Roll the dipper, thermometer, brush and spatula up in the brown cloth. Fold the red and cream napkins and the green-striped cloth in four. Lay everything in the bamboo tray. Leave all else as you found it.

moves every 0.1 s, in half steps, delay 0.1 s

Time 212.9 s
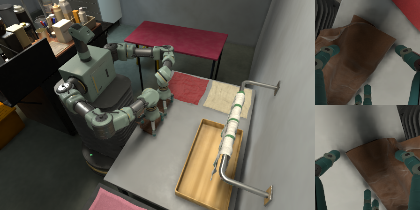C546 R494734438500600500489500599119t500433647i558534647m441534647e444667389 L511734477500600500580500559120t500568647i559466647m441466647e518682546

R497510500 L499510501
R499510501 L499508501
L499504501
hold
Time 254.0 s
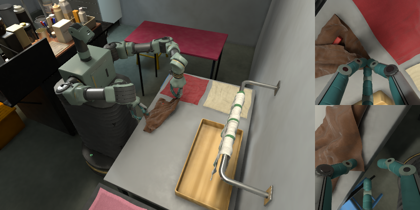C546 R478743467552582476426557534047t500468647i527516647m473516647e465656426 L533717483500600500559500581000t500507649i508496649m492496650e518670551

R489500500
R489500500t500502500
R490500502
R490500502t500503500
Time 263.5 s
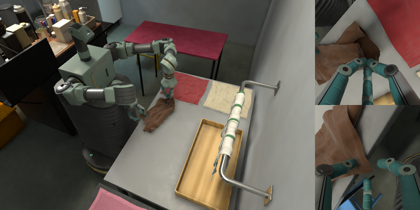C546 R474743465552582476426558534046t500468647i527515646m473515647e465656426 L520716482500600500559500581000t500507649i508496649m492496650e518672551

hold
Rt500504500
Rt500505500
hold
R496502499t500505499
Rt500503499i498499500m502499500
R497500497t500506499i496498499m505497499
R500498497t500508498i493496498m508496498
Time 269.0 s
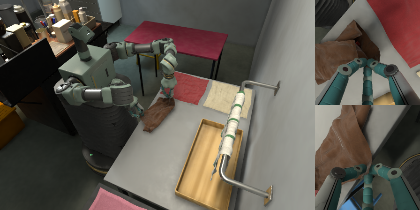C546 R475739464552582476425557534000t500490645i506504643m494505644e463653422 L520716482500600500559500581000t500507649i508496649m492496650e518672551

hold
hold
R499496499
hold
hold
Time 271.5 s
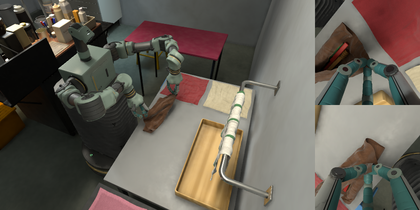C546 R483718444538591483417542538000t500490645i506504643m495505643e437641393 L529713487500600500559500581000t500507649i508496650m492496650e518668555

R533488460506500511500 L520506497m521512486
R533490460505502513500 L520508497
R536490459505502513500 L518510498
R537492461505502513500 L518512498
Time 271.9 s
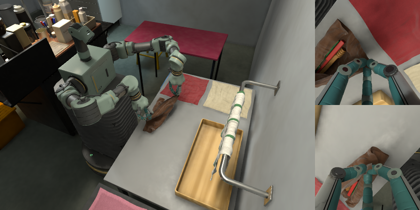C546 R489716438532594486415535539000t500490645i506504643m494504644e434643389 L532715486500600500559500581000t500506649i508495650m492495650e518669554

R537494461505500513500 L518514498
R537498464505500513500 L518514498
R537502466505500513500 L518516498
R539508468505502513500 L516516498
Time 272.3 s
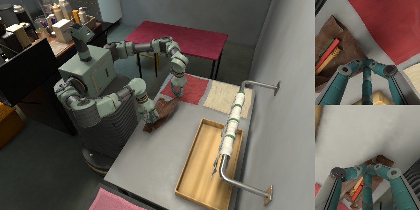C546 R495715432526596489413528540000t500490645i505503643m494504644e433644388 L535717485500600500559500581000t500506648i508495650m492494650e518670553

R539514468503502511500i493496496 L516516498
R540518469504502510500 L514516500
R539522471504500510500 L514516500
R538526475504500510500 L514518500
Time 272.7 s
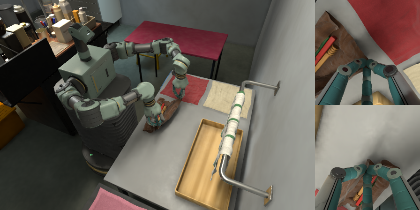C546 R502717428520598491411521541000t500490645i505503643m494504644e436647389 L537719484500600499559501581000t500505648i507495650m492494650e518671551

R536528476503500508500i493496496 L513518498
R531528479502502507500 L511518500
R525526482500502506500 L508516500
R517522488500502506500t500508496 L507512501
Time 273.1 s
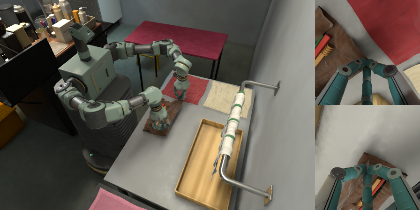C546 R508722425515599494410516541000t500490645i505503643m494504644e440651391 L539722483500600499559501581000t500505648i507495650m492494650e518673550

R511518491 L504508501
R506512494
hold
hold
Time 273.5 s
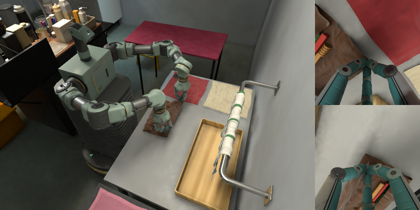C546 R511725423513599494410514541000t500490645i505503643m494504644e443653392 L540724482500600499559501581000t500506648i507495650m492494650e518674549

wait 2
R500500497 L503500503
R504502496500500503500 L506504500
R511506494 L513508495
R518510492502500504500 L515512493
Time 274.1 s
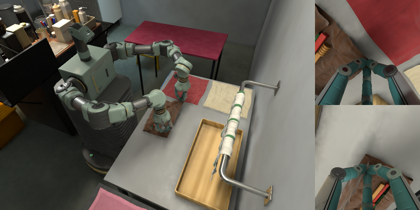C546 R511725423513599494410514541000t500490645i505503643m494504644e443653392 L540724482500600499559500581000t500506648i507495650m492494650e518674549

R525516491502502504500 L521516490
R529520489502502507500 L524520487
R529522489503502508500 L527522487
R529524489503500508500m509495495 L527524487
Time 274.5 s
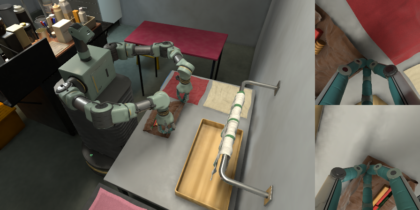C546 R515727422511599496410511541000t500490645i505503643m494504644e446656394 L543727480500600500559500581000t500506648i508495650m492494650e518675546

R529526489503500508500 L527526489
R528528488504500510500 L524528489
R524526489504500510500 L522526491
R518522490503500508500 L518524492
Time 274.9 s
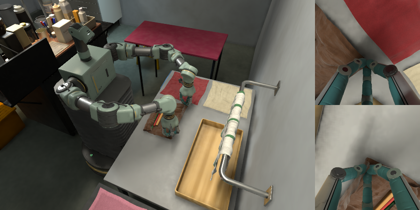C546 R520732420505600498409506542000t500490645i505503643m494503644e451660398 L548731478500600500559500581000t500506648i508495650m492494650e518677542

R513518493502500507500 L513518495
R508512494502500504500 L507512496
R504508498 L504506498
R501502499
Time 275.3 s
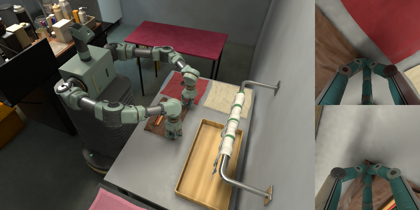C546 R523735419501600500409501542000t500490645i505503643m494503644e455663402 L551735477500600500559500581000t500506648i508495650m492494650e517679540

hold
hold
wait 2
R500498500t500503498i498499499m503498498 Lt500494495i488508491m513508491
Rt500492500i509506502m492505501 L500496500t500509498i503499496m497499496
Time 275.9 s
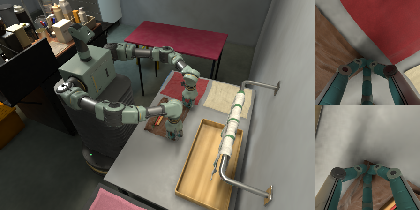C546 R523736419500600500409500542000t500490645i505503643m494503644e455664402 L551735477500600500559500581000t500506648i508495650m492494650e517680539

R501498499t500485501i516510503m485509502 Lt500519498i514492497m487493497
Rt500484502i517510503m484509503 L503498500t500520499i515491498m485491498
R500496500t500490501i512507502m489507502 Li514491500m486492500
Ri505503501m495503501 Lt500505500i507496500m493496500
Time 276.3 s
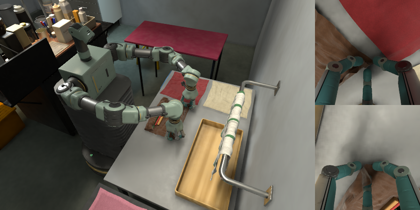C546 R524736418500600500409500542030t500476647i520511646m481511646e455664403 L552735477500600500559500581028t500524646i519489646m482489647e517680539

R500496500 L499496499i502499500
L499496499
R500498500 L501496499
hold
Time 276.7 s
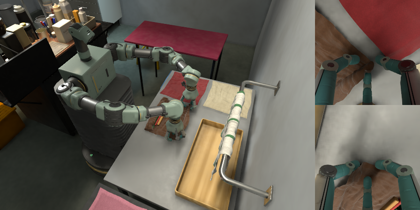C546 R524736418500600500409500542036t500474646i523513647m478513646e456664403 L552735476500600500559500581037t500526647i523487646m477487647e517680538

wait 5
L496498502
hold
L497498503
L497496503
hold
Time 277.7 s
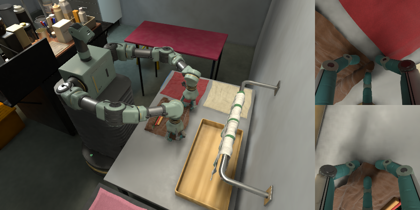C546 R524736418500600500409500542036t500474646i523513647m478513646e456664403 L552735476500600500559500581036t500526647i523487646m477487647e517680538

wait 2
R496488502 L497488500
R496478502 L499478501
R496464499 L500464500
R493454499 L497454500
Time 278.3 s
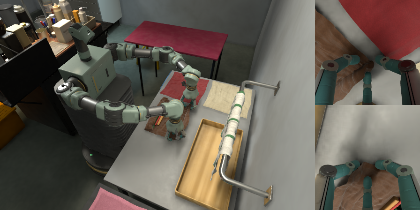C546 R524735418500600500409500542036t500474646i523513647m478513646e456663403 L552734476500600500559500581036t500526647i523487646m477487647e517679538

R490450499500506500500 L493450502
R482450502500512500500 L485450505
R465454508500522500500 L468454514
R447458516500528500500 L450460521
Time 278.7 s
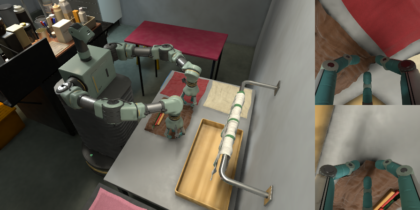C546 R523728418501600500410501544036t500474646i523513647m478513646e454659403 L552727477500600500559500581036t500526647i523487646m477487647e517674538

R431464523500530500500 L431466529
R423472529500530500500 L420472532
R423480529501530501500 L420480532
R426490529501530501500 L422488530
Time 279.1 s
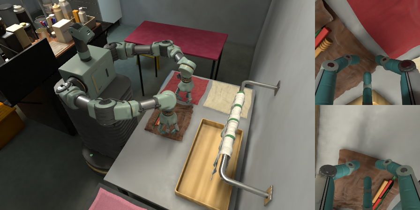C546 R514722421501600500418501557036t500474646i523513647m478513646e448653397 L543722480501600500559500581036t500526647i523487646m477487647e518672546

R430494527501528501500 L427496527
R430500527500526500500 L429500526
R430502527500526500500e470490477 L429502526
R430504527500526500500e471492478 L429504526
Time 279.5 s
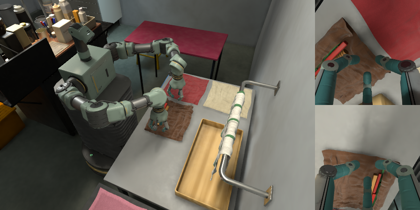C546 R503721425501600500428500569036t500474646i523513647m478513646e441651391 L531721485501600500559500581036t500526647i523487646m477487647e518672553

R436506524501524501500e478498482 L434506523
R444508521500520503500 L443508520
R457508517501516501500 L455508515e500520508
R468508514500512500500 L465508511e500518506
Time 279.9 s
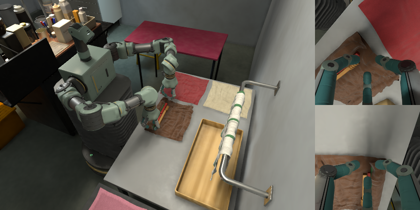C546 R493722429501600500438500578036t500474646i523513647m478513646e437650388 L521722488501600500559500581036t500526647i523487646m477487647e518675558

R479504508 L478504506e501516501
hold
hold
hold
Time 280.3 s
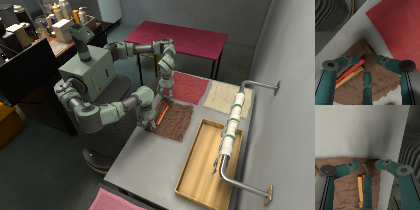C546 R489723430501600500442501582036t500474646i523513647m478513646e435650386 L516723490500600500559500581036t500526647i523487646m477487647e518677559

L499500501
R499498501
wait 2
R497496503500504500500 L499498501
R496498502500510500500m499500500 L497500503m501501500
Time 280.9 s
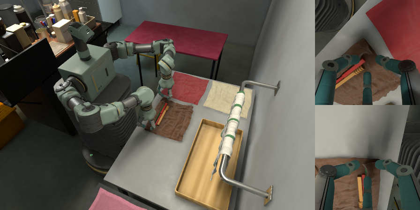C546 R489724431501600500442500582036t500474646i523513647m478513646e436650386 L516723490500600500559500581036t500526647i523487646m477487647e518677559

R494498503500518500500 L499502504t500496498i495503498m505503498
R494498503500524500500t500499500i501500500m499501500 L499506504t500499500i500500501m500501500
R493500504500532500500 L499508504t500497499i496502499m504502499
R492500506500538500500t500498500i501501500m499501500 L499510507t500495499i494504498m506504498
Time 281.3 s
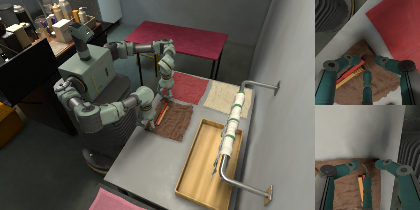C546 R488724431500600500449500586036t500474646i523513647m477513647e436651386 L516724490500600500559500581031t500524646i520488646m480488646e518678559

R489502506500542500500i501501500 L499510507t500500501i501500501m499499501
R489502506500542500500i501501500 L499512507t500502501i502499501m498499501
R489504506500544500500m499500500 L499512504t500503502
R490506504500544500500t500499500i501501500 L499514504t500500501i501499500
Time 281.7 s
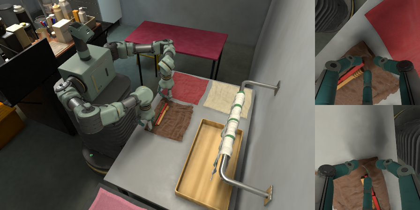C546 R487724432500600500468500595039t500472646i524514647m476514647e435652386 L516726491500600500559500581029t500523646i519489646m481489646e518679560

R490508504500544500500 L499512504t500499500
R492508506500544500500t500499500i501501500m499501500 L499514504
R490510507500544500500m499501500 L499514501
R492510506500544500500t500499500i501500500m498501500 L497514500
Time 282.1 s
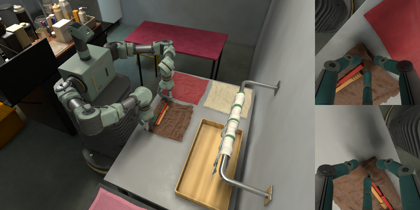C546 R486726432500600500492500600041t500471646i525515647m476514647e435653385 L517728491500600500559500581031t500523647i520488646m480488646e518681561

R490512504500544500500i501500500 L497516500
R490512504500544500500 L497516500
R489516506500544500500 L497516500
R490520507500542500500 L499516501
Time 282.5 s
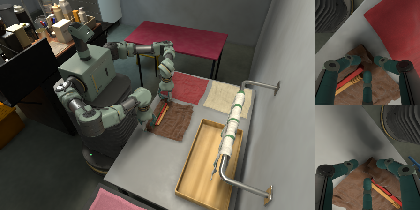C546 R485728433500600500517500599044t500470646i526515647m474515647e436656384 L517731491500600500559500581031t500523647i520488646m480488646e518683561

R492526506500538500500 L499514501
R494530506500530500500 L499514501
R497532503500520500500 L499510501
R497532503 L497508500
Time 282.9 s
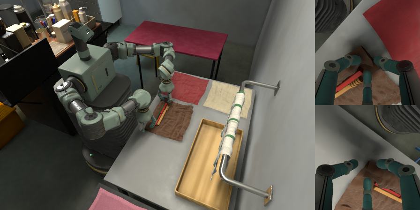C546 R484732434500600500538500593044t500470646i526515647m474515647e436659384 L517734492500600500559500581031t500523647i520488646m480488646e518684561

R496522502
R497512500
R497502500
hold
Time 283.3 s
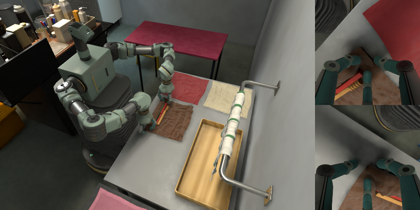C546 R483736434500600500542500591044t500470646i526515647m474515647e437662384 L517735491500600500559500581031t500523647i520488646m480488646e518685561

hold
Ri499499500m501500500 Lt500499500
Rt500504499i494497498m505497498 Lt500496498i495503498m505503498
R499498501t500503500i497498500m503498500 Lt500498500i498501500m502501500
Ri497498499m503498499 Lt500498499i497502499m503502499
Rt500504499i494496498m506497498 Lt500496499i495503498m505503498
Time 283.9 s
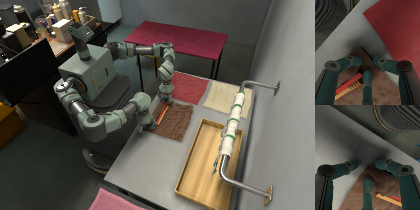C546 R483736434500600500542500591037t500473646i522513646m477513646e437662384 L516735491500600500559500581025t500521646i518490645m482490645e518685561

Rt500501500i498499500m501500500 Lt500499500i499500500m501500500
Rt500504499i495497499m505498499 Lt500497499i497502499m504502499
Rt500499501i504502502m497501502 Lt500503501i503498502m497498502
R499496501t500502501i500501501m501499501 Lt500500502i500500502m500500502
Rt500501500i499499500m501499500 Lt500499500i499500500m501501500
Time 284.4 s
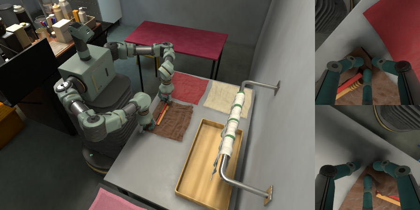C546 R483736434500600500542500591031t500476646i520511646m480512646e437663384 L516735491500600500559500581021t500519645i516491645m484491645e518685561

R500496503t500505498i492496497m507496497 Lt500499501i499500501m500500501
Rt500501500i498499500m501499500
Rt500503499i496498499m504498499 Lt500498501i498501501m501501501
R499498501t500502502i501500502m500500502 Lt500497499i497502499m504502499
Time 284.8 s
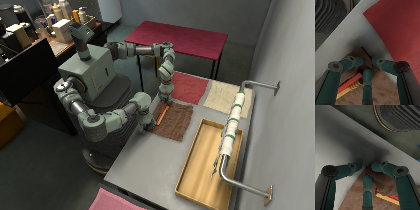C546 R484736434500600500542500591024t500478645i516509645m483510645e437662384 L516735491500600500559500581021t500519647i516491647m484491647e518685561

Rt500499501i501500501m499501501 L499500499t500493497i492505496m509505496
R497498503t500502499i496498499m503498499 Lt500499500i499501500m501501500
Rt500505500i497498500m503498500 Lt500498501i499501501m501501501
Rt500504501m503498501 L499498501t500500501i500500501m500501500
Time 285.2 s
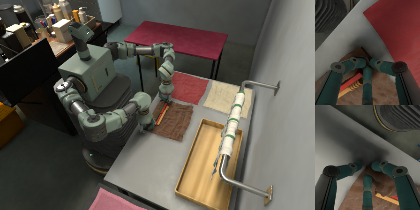C546 R484736435500600500542500591021t500480646i515508646m484509645e438662384 L517735491500600500559500581011t500514646i511493645m489494645e518685561

R500498503t500503501m502499501 Lt500495498i493504497m507504497
Rt500501500i498499500m502499500 Lt500493497i492505496m509505496
Rt500505497i493496497m506497497
Rt500501500i500501500m501500500 L497498500
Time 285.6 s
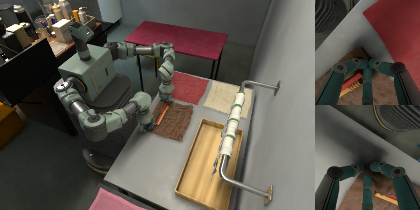C546 R484736435500600500542500591015t500484647i513507646m486508646e438662384 L517735491500600500559500581001t500510645i507496644m494497644e518685561

R499498501t500503499i497499499m504498499 Li496502498
Rt500504499i496498498m505497498 Li496503498
Rt500505498i494497497m506496497
Rt500498501i502501501m498501501 Lt500497499
Rt500500501i499499500m501500500
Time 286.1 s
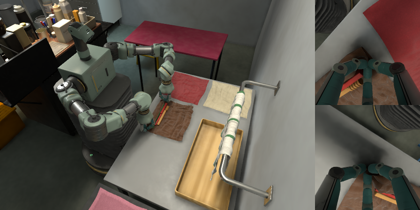C546 R484736435500600500542500591004t500489645i509505644m492504644e438663384 L516735491500600500559500581000t500510645i507496644m494497644e518685561

Rt500502499i495498498m505498498
Rt500504498 Lm504502498
Rt500500501i501501502m498501502
Rt500499500i499500500m500501500 Lt500496498
Rt500503499i495498498m504498498
Rt500505498i494497496m506497497
Ri494497497
Li495503498
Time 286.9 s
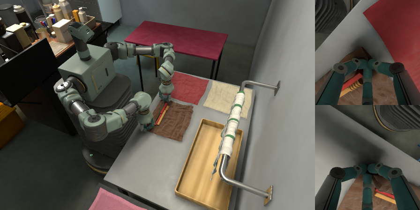C546 R484736435500600500542500591003t500491645i508505645m492504645e438663384 L516736491500600500559500581000t500510645i507496644m494497644e518685561

R499498501
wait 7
R499496501
hold
hold
hold
hold
hold
hold
Rt500506497i491495495m509495495 Lt500494497i492505495m507504496
Ri490494494 Lt500493497m508504496
Rm510495495 Li491505495
hold
Rt500507497 Lt500493496m508504495
Lt500492496
Li491506494
Ri489494494
hold
hold
Rm510494494 L499496501
R497494500 L499494501
R497492500 L499490501
R497488500 L497486503
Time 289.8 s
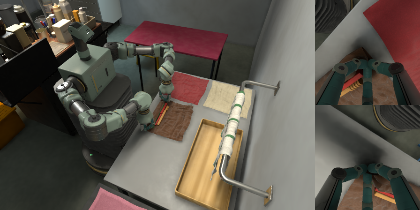C546 R484736435500600500542500591002t500491645i508505646m492504645e438662384 L517735491500600500559500581000t500509645i507496645m495497644e518685561

R497486500 L497482503
R497484500 L497480503
R496484499 L499478504
R497486497 L500480503
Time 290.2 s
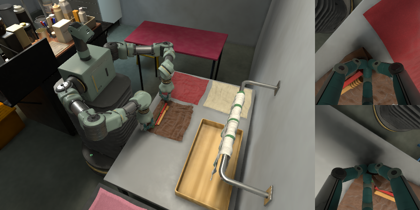C546 R484735435500600500542500591002t500491645i508505646m492504645e438661384 L516733492500600500559500581000t500509645i507496645m495497644e518684561

R499486499 L500480503
R500488497 L501482501
R503488497 L503484500
R506488494 L507484498
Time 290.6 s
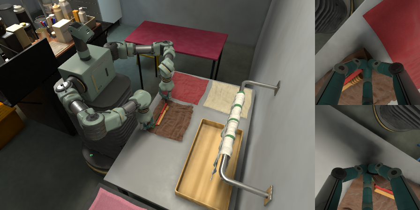C546 R484733435500600500542500591002t500491645i508505646m492504645e437660384 L517730492500600500559500581000t500509645i507496645m495497644e518682562

R508490494 L511486497
R508490494 L513486495
R508492494e503490506 L513488495
R508492494e502490504 L513490495
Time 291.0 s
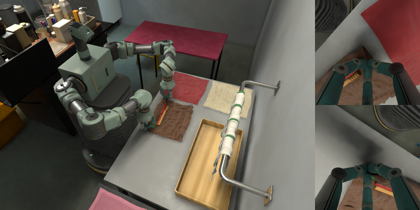C546 R485731434500600500542500591002t500491645i508505646m492504645e437660384 L518729492500600500559500581000t500509645i507496645m495497644e518680561

R507494496 L510492496
R506494497 L508494497
hold
hold
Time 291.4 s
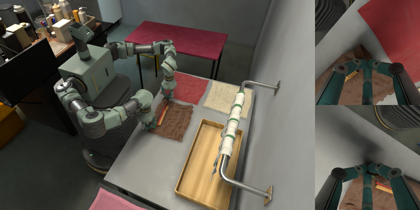C546 R487731433500600500542500591002t500491645i508505646m492504645e437658385 L520727491500600500559500581000t500509645i506496645m495497644e518679560

hold
hold
hold
hold
hold
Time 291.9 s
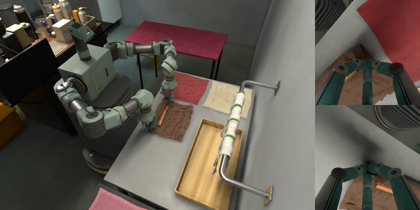C546 R487730433500600500542500591002t500491645i508505646m492504645e437658385 L521727491500600500559500581000t500509645i506496645m495497644e518679560

hold
hold
hold
hold
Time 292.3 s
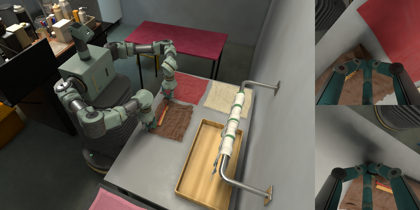C546 R487730433500600500542500591002t500491645i508505646m492504645e437658385 L521727491500600500559500581000t500509645i506496645m495497644e518679560

hold
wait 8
R500498500 L500496500
R503498500 L501496499
R506498497 L506498497
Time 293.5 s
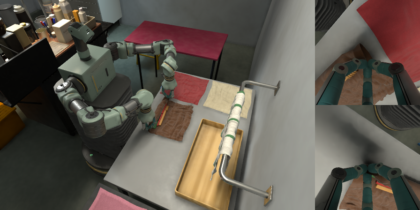C546 R487730433500600500542500591002t500491645i508505646m492504645e437658385 L521727491500600500559500581000t500509645i506496645m495497644e518679560

R508498497 L507498496
R511498494 L510500496
R514498494 L511498494
R515496493 L514500494
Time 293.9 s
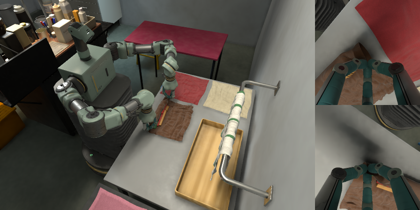C546 R488731432500600500542500591002t500491645i508505646m492504645e438658385 L522727490500600500559500581000t500509645i506496645m495497644e518679559

R517496491 L514500494
R517496491 L514500494
R517498491 L513500493
R515498493 L511500494
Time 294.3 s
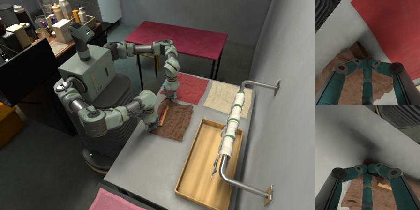C546 R491730431500600500542500591002t500491645i508505646m492504645e439658386 L525728489500600500559500581000t500509645i507496645m495497644e518679558

R515500493 L511502494
R515500493 L511504494
R515502493 L511506494
R515502493 L511506494
